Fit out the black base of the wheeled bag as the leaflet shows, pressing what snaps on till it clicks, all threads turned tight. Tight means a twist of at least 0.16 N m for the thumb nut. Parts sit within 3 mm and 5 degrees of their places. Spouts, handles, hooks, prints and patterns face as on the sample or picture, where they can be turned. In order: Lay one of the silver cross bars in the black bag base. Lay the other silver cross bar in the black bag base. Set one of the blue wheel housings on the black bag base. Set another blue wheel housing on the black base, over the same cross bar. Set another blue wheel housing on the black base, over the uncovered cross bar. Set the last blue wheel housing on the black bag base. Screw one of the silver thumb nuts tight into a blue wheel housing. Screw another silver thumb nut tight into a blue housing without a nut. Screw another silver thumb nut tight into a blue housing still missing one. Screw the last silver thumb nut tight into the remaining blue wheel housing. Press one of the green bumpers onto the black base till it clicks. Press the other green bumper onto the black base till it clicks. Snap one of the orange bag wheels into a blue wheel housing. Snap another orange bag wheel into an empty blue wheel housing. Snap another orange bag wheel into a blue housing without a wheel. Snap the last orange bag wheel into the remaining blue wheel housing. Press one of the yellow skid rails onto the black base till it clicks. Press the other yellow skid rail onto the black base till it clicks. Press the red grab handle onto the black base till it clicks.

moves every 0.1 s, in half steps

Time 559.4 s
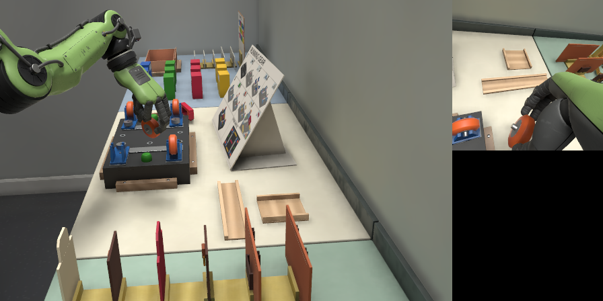C523 R459598513492597525579521442041t515518624i524574625m506574625r489542556e416554446

hold
hold
hold
hold
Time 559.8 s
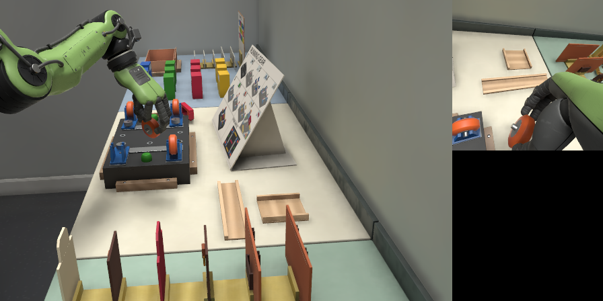C523 R459598513492597525579521442041t515518624i524574625m506574625r489542556e416554446

R496502504501506501500
R488506511503516506500
R476512519505530509500
R466518528505540512500
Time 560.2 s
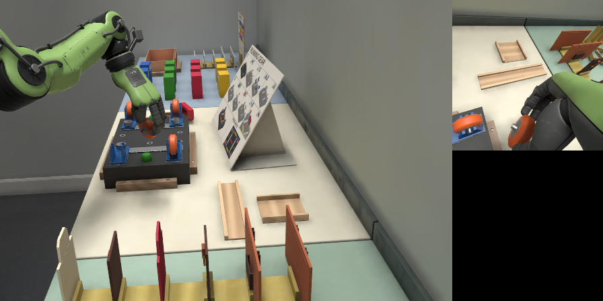C523 R456600516492596528568526431041t515518624i524574625m506574625r489542556e415554450

R454520536504550513500
R444518539502556514500
R434514543499558514500
R430510544495556512500
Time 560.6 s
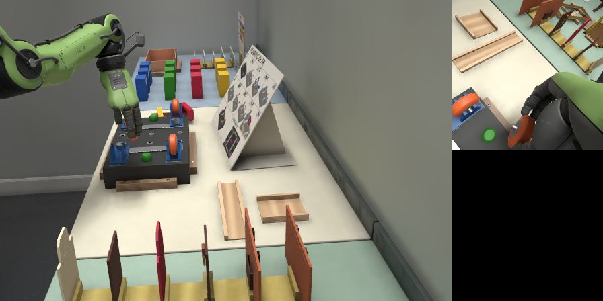C523 R443603525495595532532532411041t515518624i524574625m506574625r489542556e408553463

R433512542491550511500
R444518534490540509500
R466520519491524505500t501511499i500496500r500501499
R487518506493510504500
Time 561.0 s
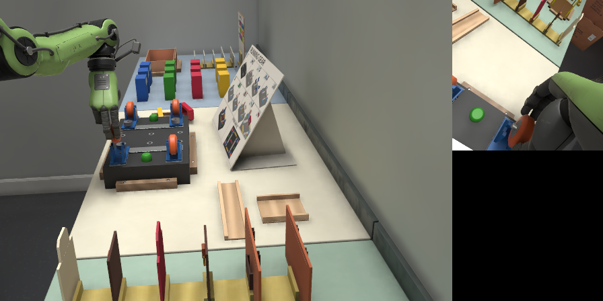C523 R434607530497597526507526404041t515518625i524574626m506574625r489543556e402549476

R499510501
hold
hold
hold
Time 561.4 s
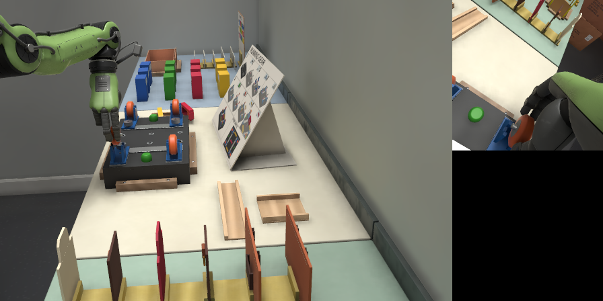C523 R434608530496597525507525403041t515518625i524574626m506575625r489543555e403548477

R500502500500498500500
R501506501
R501508501501498499500
R500508500
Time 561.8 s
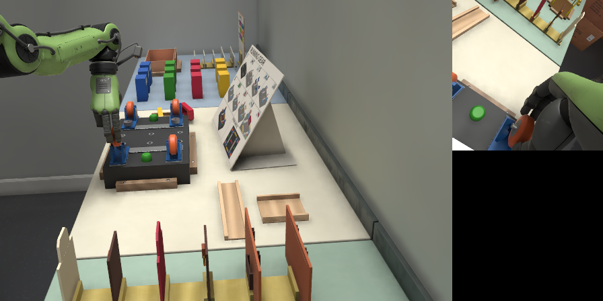C523 R434609530496597526508526404041t515518625i524574626m506575625r489543555e403548477

R500512500500500500500
R499518501500500500500t501510498i499495499
R499516501
R500514500
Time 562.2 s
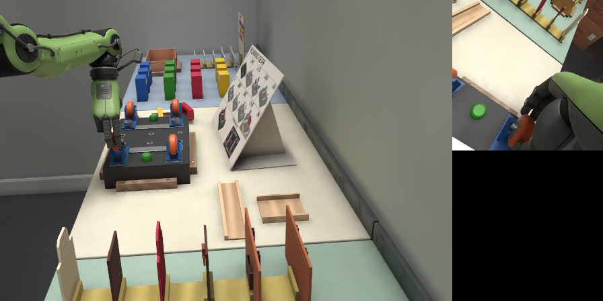C523 R434613530496596526508526404041t515518624i524574626m506575625r489543555e402548478

R500514500500500500500
R500514500
R500512500
R500512500
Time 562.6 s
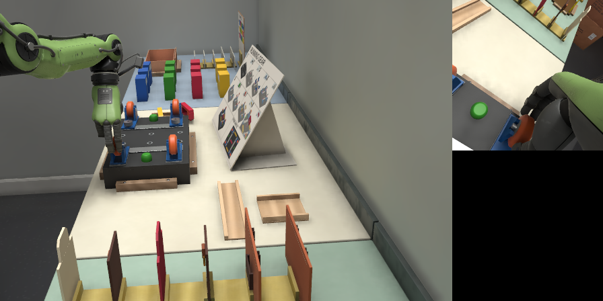C523 R434616530496596526507526404041t515518624i524574626m506575625r489543555e402548478

hold
R499502501500500500500
hold
hold
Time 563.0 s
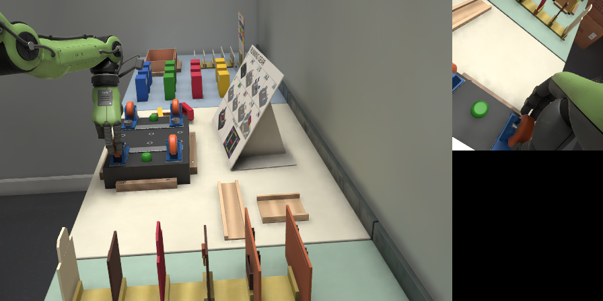C523 R434617530495596526507527404041t515518624i524574626m506575625r489543555e402547479

Rt500507499i499496499m500496499
Rt500502500i500499500m500499500
Rt500499500i500501500m500501500
Rt500498500i500502500m500502500
Rt500498500i500502500m500502500
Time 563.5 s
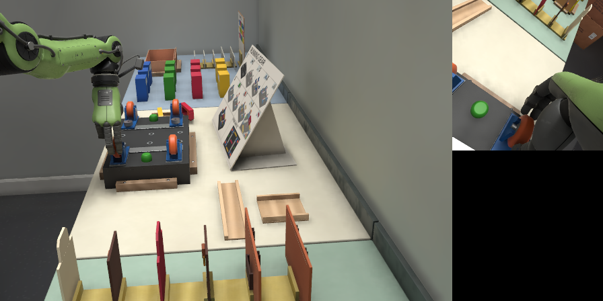C523 R434616530495596526507527404044t515517625i524576626m506576626r489543555e402547479

hold
Ri500501500
R500492500i500501500r500498504
R500484500r501497506
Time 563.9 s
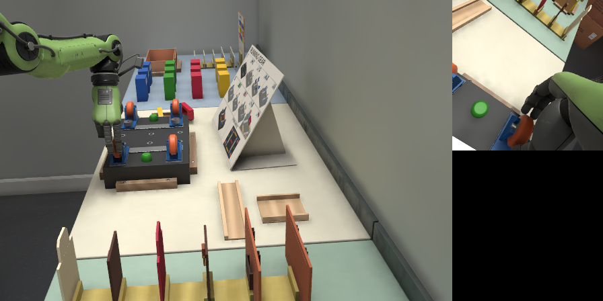C523 R434615531496596526507527404047t515516625i524577626m506577626r489542558e402547479

R499474499t500501500r501498508
R499470499
R502476496499500499500r500500504
R502486493
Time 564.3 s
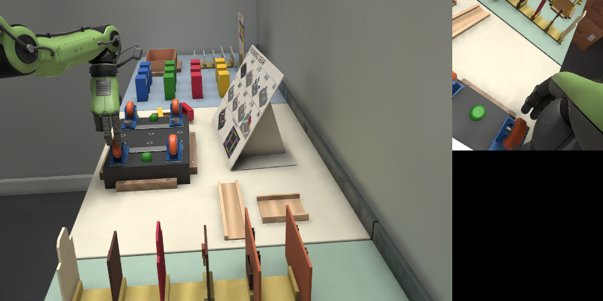C523 R434610530496597526508526404046t515516625i524577626m506577626r490540565e402548477

R500494494500498500500i499500500
Rr500500501
hold
hold
Rt500509500i500491500m500491500
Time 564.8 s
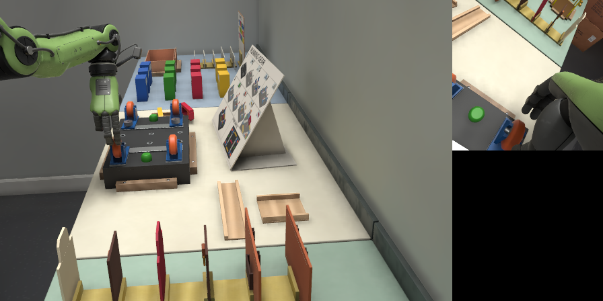C523 R434610529496597526509526404045t515517625i523577626m506577626r490540566e402549476

Rt500512500i500488500m500487500
Rt500512500i500487500m500487500
Rt500511500i500488500m500489500
Rt500504500i500493500
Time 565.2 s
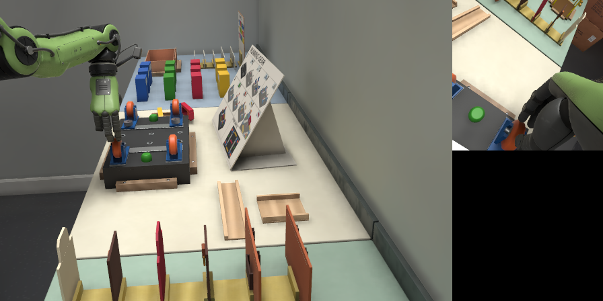C523 R434610529496596526509526404014t515532625i524561626m506561626r490540566e402549476

Rt500504499i500496499m500496499
Rt500503499i500497499m500497499
Rt500509497i499495498m500495498r500500498
Rt500501500i500499500m500499500r499500500
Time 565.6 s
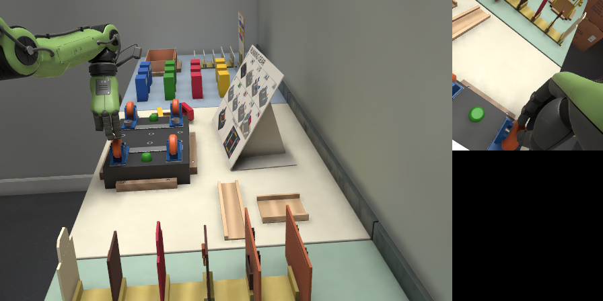C523 R434610530496596526509526404002t515538623i523555624m506556624r490540565e402549476

Rt500506498i500497499m500497498r500500499
Rt500498502i501503501m500503501r500500501
hold
hold
R501506499500502500500
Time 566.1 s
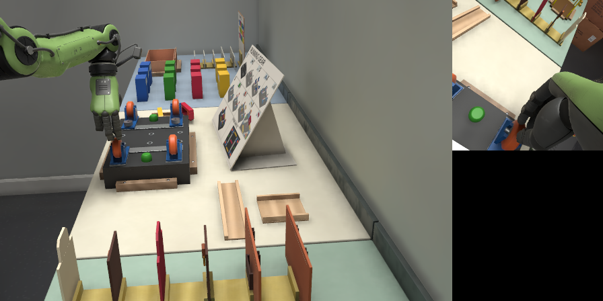C523 R434610530496596526509526404007t515536625i524558625m506558625r490540566e402549476

R501514499
R501516499500502500500
R499518499
R497520497499500501500
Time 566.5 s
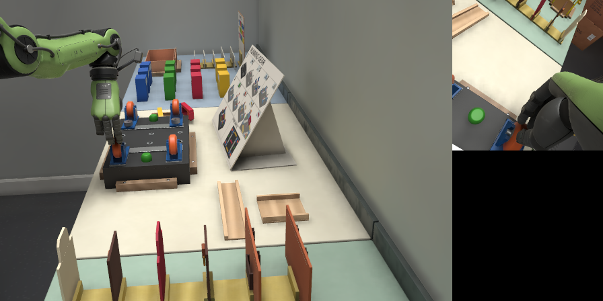C523 R434612529497597526507526404007t515535625i524558625m506557624r490540566e403549477

R496524498
R496530498t500501499m500502502
R496534496497500503500
R496532496m500506505
